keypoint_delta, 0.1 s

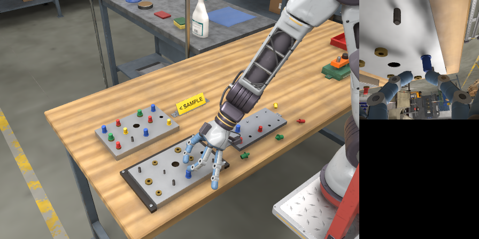R 29 705 676, -54 80 -25, 32 -8 -94, 126, tips 18 -98 131, 18 101 131, -18 16 146, -18 -18 147. Camera 757, -1 62 78, 100 2 0

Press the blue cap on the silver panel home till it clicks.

R501495499501498505498502504t500501501i500504496m500501502r500500500
